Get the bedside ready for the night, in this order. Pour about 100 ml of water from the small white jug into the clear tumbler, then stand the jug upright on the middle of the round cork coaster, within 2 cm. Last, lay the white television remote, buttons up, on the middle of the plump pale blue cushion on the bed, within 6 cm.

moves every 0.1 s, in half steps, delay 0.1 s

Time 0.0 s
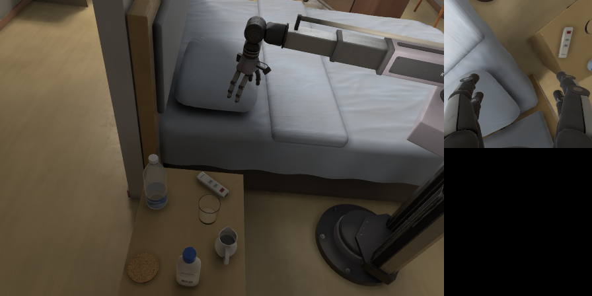C548 R542691503500600500440500420126t518426647i518574647m482574647r482426647e566630498

hold
R499500493500496500500t500506500i500494500m500494500r500506500
R499500482499492497500t500512500i500489500m500489500r500511500
R496500462496482494500t500511500i500489500m500489500r500511500
R494500441495470491500t500509499i500490499m500490499r500510499
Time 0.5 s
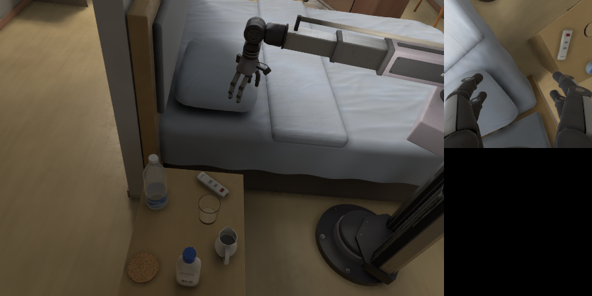C548 R542691501501600500443500418114t518435647i518565647m482565647r482435647e566630497

R493498417495456487500t500506500i500496500m500496500r500504500
R490498397493446484500t500505500i500496500m500496500r500504500
R488496387494442483500t500500501i500493501m500493501r500507501
R489494385495440481500t500512502i500472500m500472500r500528500
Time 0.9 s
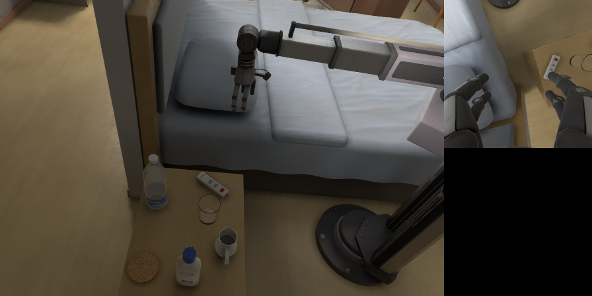C548 R540691483511599497473501404099t518443647i518558647m482558647r482442647e560630484

R488492381498438480500t500501500i500499500m500499500r500502500
R488492381499438480500t500507500i500493500m500493500r500507500
R488492381501440481500t500496499i500512499m500512499r500487499
R490490381503440482500t500497499i500508499m500508499
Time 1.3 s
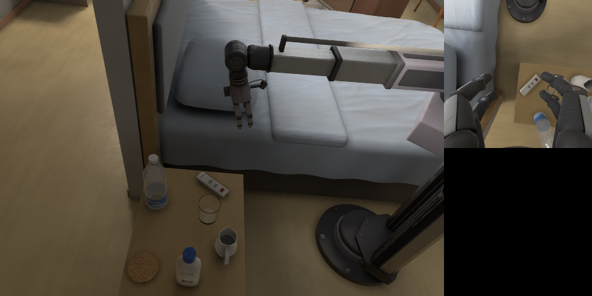C548 R538689458525597505517500401082t518449648i518546648m482546648r482454648e549630460

R490488381507440483500r500492499
R491486380509438484500
R491484380509440484500
R491484380511440483500
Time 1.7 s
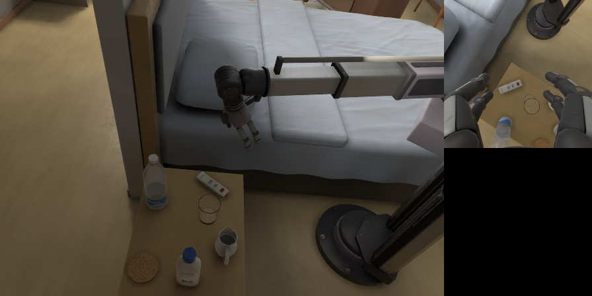C548 R537687434531593522557501418094t518445647i518555647m482555647r482445647e543630430

R490482377515440485500
R492480378516440487500
R492478376518440488500
R493476379522442489500
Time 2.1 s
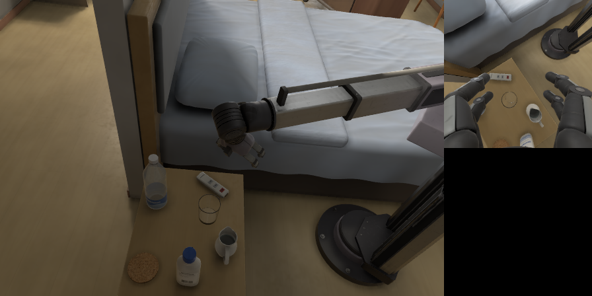C548 R535683410526586544586500450094t518445647i518555647m482555647r482445647e542630396

R493472379523442492500
R495470379524442495500
R496468388523446496500
R496470403522456498500
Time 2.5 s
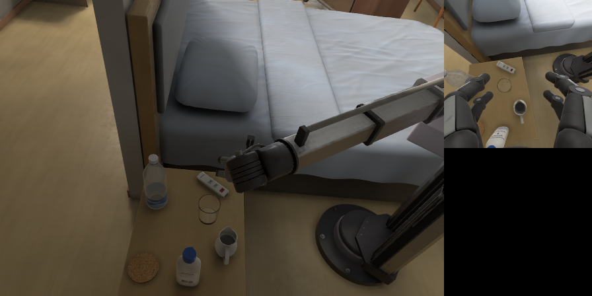C548 R533676385507576565599500489094t518445647i518555647m482555647r482445647e548630362

R498478430515468500500
R499486454511480500500
R500492478506488500500
R499496491
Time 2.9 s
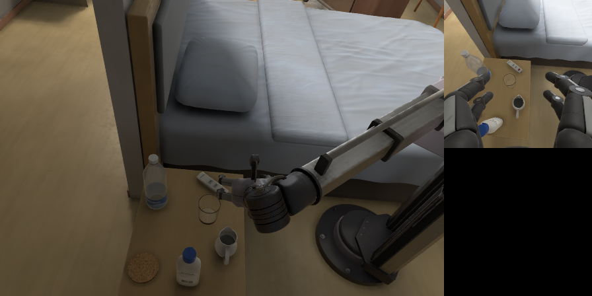C548 R532672372493569573600500510094t518445647i518555647m482555647r482445647e556630343

hold
hold
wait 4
R499502502
hold
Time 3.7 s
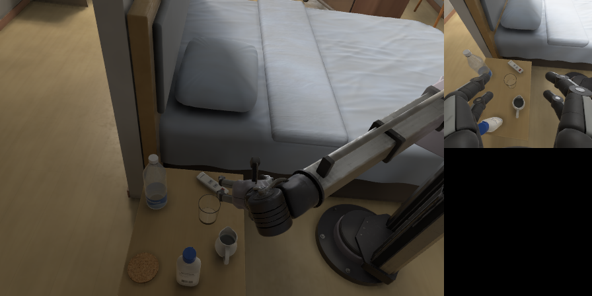C548 R532672372492568573599500511094t518445647i518555647m482555647r482445647e557630342

hold
R500500500
R500502500
R500510500e500510500
R500518500e500518500
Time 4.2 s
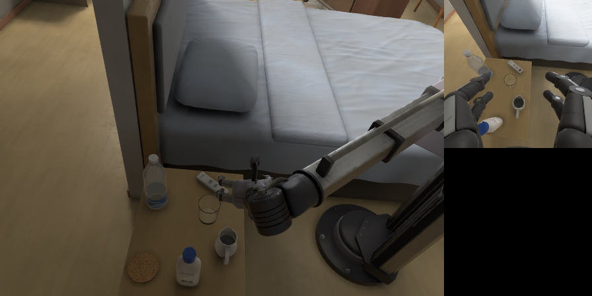C548 R532672372492568573599500511094t518445647i518555647m482555647r482445647e557630342

R500528500e500528500
R500538500e500536500
R500546500e499544502
R500554500e500548504
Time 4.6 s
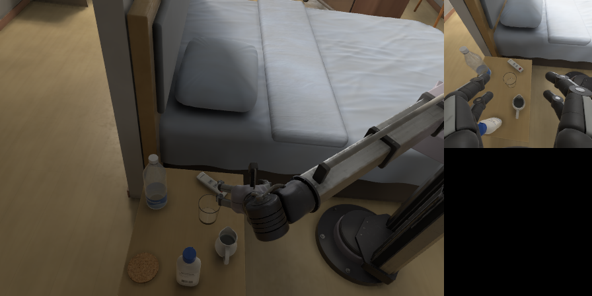C548 R532678372492568573599500511094t518445647i518555647m482555647r482445647e557635342

R500562500e500548506
R500560500e500546506
R500556500e501546503
R500554500e500548500
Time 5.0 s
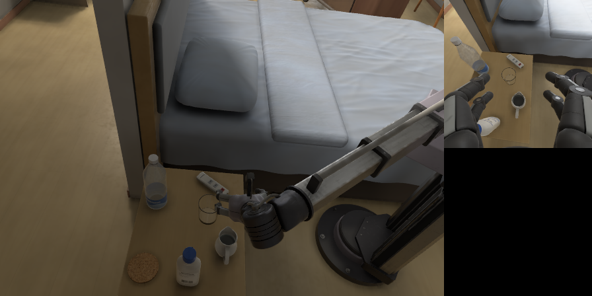C548 R532689372492570571599500511094t518445647i518555647m482555647r482445647e557645343

R500552500e500546500
R500556500e499546502
R500554500e499546502
R500554500e500546500
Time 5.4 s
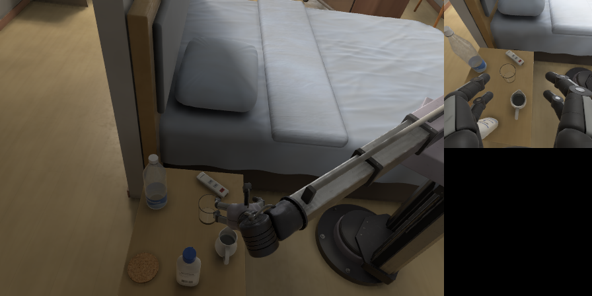C548 R532700372492570571599500511094t518445647i518555647m482555647r482445647e557655343

R500554500e500546500
R501554498e500546500
R500554500e500546500
R500552500e500546500
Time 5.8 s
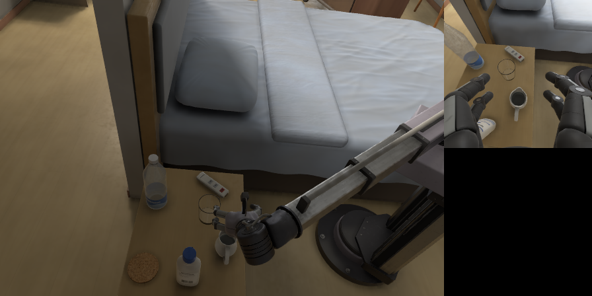C548 R532709372492570571599500511094t518445647i518555647m482555647r482445647e557665343

R500556500e499546502
R500554500e500548500
R500554500e500546500
R500554500e500546500
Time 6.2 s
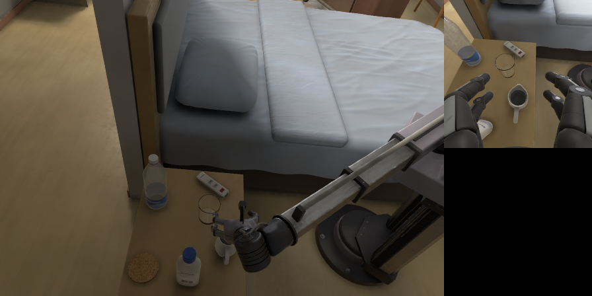C548 R532719372492570571599500511094t518445647i518555647m482555647r482445647e557675343

R500554500e500546500
R500554500e499546502
R500552500e500546500
R500550500e500546500
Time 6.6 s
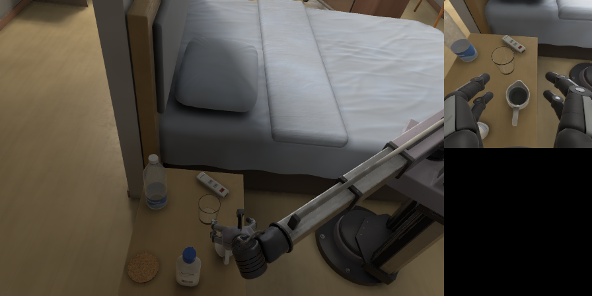C548 R532730372492570571599500511094t518445647i518555647m482555647r482445647e557685343

R500544500e500546496
R500536500e500540496
R500522500e499524497
R500510500e500510500
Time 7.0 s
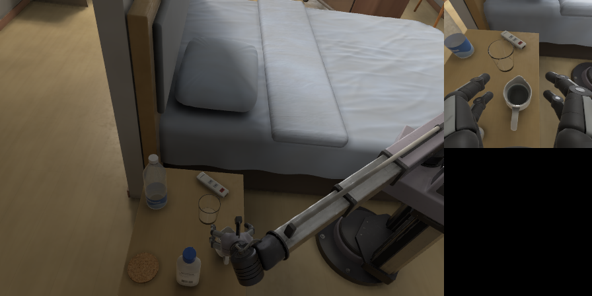C548 R532738372492568573599500511094t518445647i518555647m482555647r482445647e557695342

hold
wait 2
R500504500
R500518500e500516500
R500534500e500534500
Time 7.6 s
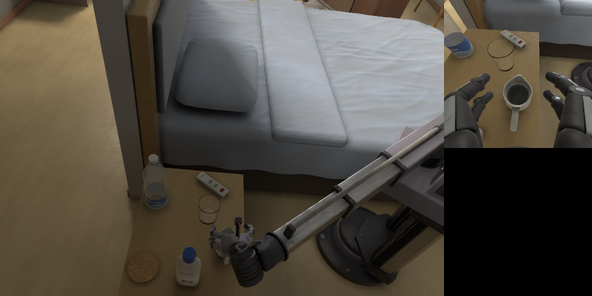C548 R532738372492568573599500511094t518445647i518555647m482555647r482445647e557697342

R500550500e501544503
R500558500e500546506
R500558500e500546506
R500558500e500548504
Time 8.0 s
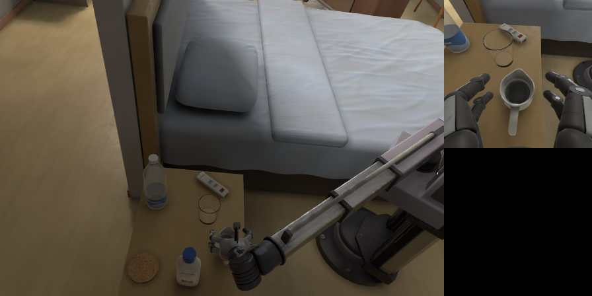C548 R532747372492569572599500511094t518445647i518555647m482555647r482445647e557705342

R500554500e499546502
R500552500e500546500
R500546500e501546498
R500532500e500538494
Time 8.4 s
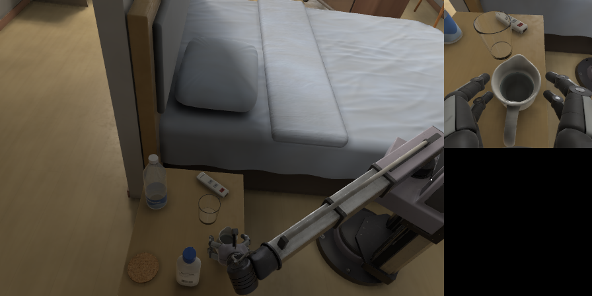C548 R532758372492569572599500511094t518445647i518555647m482555647r482445647e557715343

hold
hold
hold
hold
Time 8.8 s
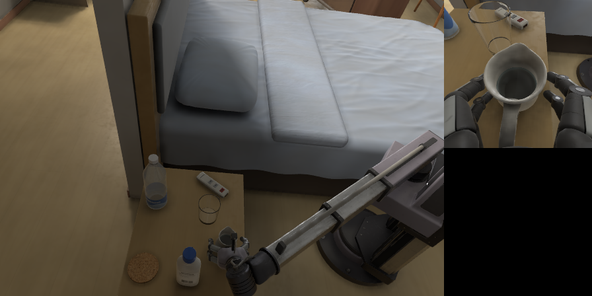C548 R532761372492568573599500511094t518445647i518555647m482555647r482445647e557720342

hold
Rt500506500i500497500m500497500r500504500
Rt500507500i500496500m500496500r500505500
Ri500496500m500496500r500505500
Rt500502500i500495500m500495500r500505500
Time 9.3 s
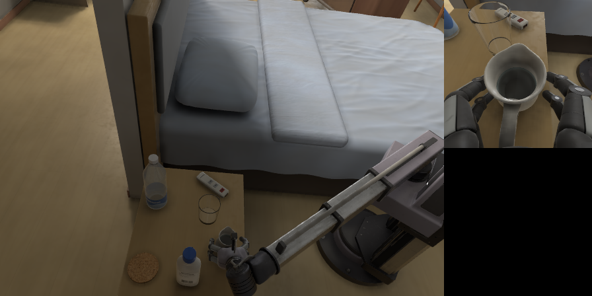C548 R532761372492568573599500511085t518451647i518552647m482552647r482449647e557720342

Ri500495500m500495500r500505500
Ri500495500m500495500r500505500
Rt500502500i500495500m500495500r500505500
Rt500503500i500495500m500495500r500505500
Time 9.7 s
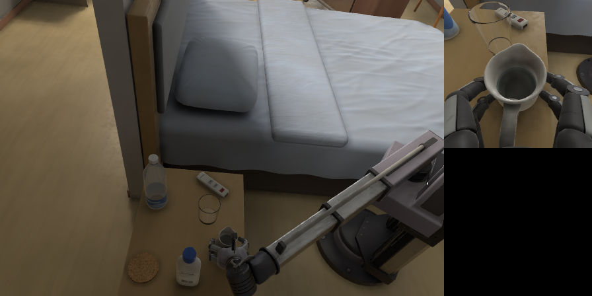C548 R532761372492568573599500511079t518452647i518547647m482547647r482454647e557720342

Rt500503500i500495500m500495500r500505500
Rt500503500i500495500m500495500r500505500
Rt500504500i500495500m500495500r500499500
Rt500505500i500495500m500495500r500499500
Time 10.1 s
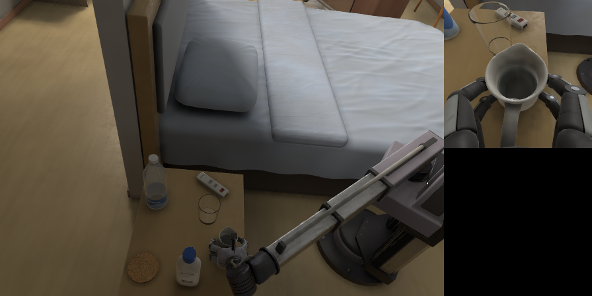C548 R532761372492568573599500511070t518455647i518541647m482541647r482458647e557720342

Rt500505500i500495500m500500499
Rt500505500i500500499m500501500
Rt500502500i500496500m500496500r500504500
Rt500514498i500479496m500478497r500521497
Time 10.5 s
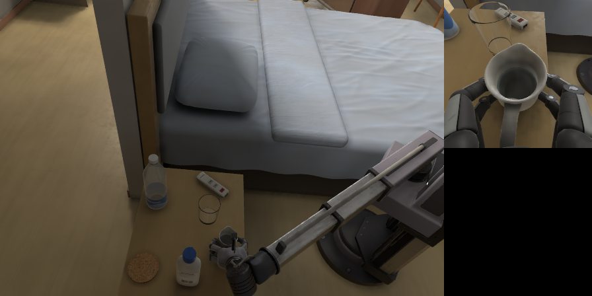C548 R532761372492568573599500511063t518460647i518539647m482540647r482457647e557720342

Rt500525494i500463489m500463490r500537491
Rt500530491i500457484m500458484r500543486
Rm500459485
Ri500459485r500542487
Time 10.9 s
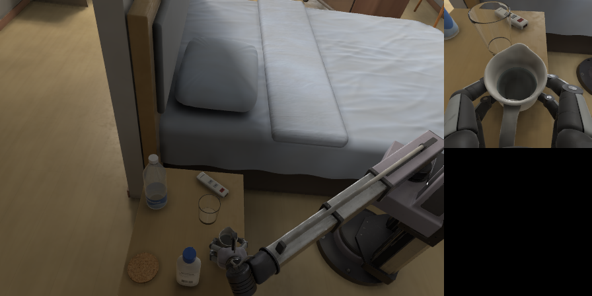C548 R532762372492568573599500511058t519462646i518536646m482536646r482460646e557720342

hold
hold
hold
hold
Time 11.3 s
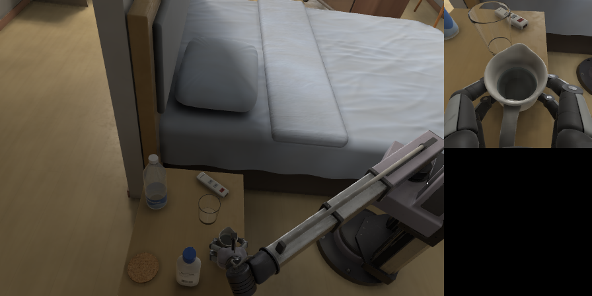C548 R532762372492568573599500511058t519462646i518536646m482537646r482460646e557720342

R501500498
hold
hold
R501500498
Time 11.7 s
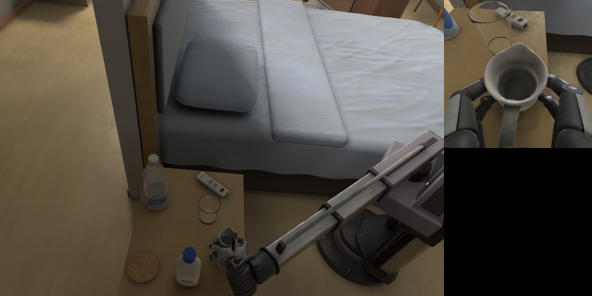C548 R532762372492568573599500511058t519462646i518536646m482537646r482460646e557720342

hold
hold
R500494500
R500484500e500484500
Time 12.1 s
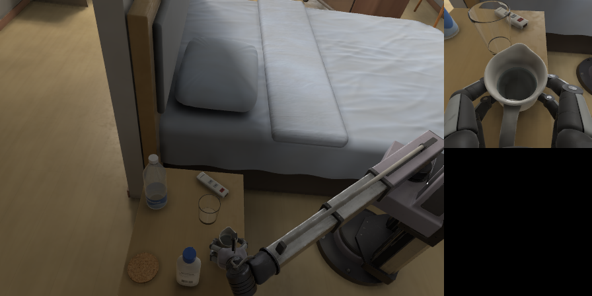C548 R532762372492568573599500511058t519462646i518536646m482537646r482460646e557720342

R500468500e500470500
R500454500e501460498
R500442500e500452494
R500436500e501452492
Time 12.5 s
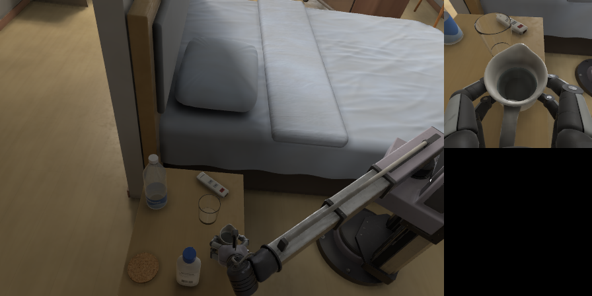C548 R532755372492568573599500511058t519462646i518536646m482537646r482460646e557714342

R500442500e500452496
R500444500e501454498
R500446500e501454498
R500446500e501454498
